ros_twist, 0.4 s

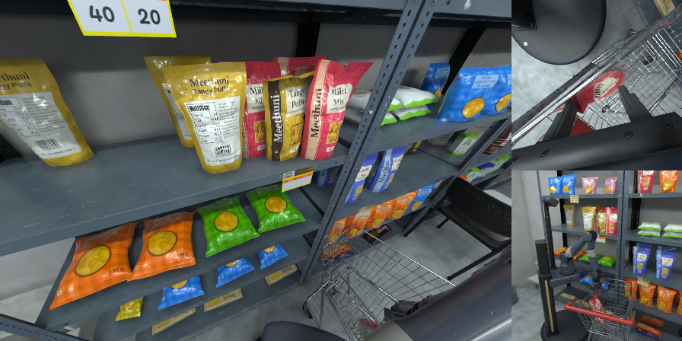R 255 -270 773, -3 4 -100, 96 28 -2, 66. Base. Head 13 38. Camera 25 172 1580, 77 18 -61, 23 -97 0

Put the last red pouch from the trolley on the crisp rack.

twist: {linear: {x: -0.002, y: 0.000, z: -0.026}, angular: {x: 0.01, y: -0.01, z: 0.08}}
gripper: {position: 0.066}
cmd_vel: {linear: {x: 0.000, y: 0.000}, angular: {z: 0.000}}
head: {pan: 0.00, tilt: 0.00}
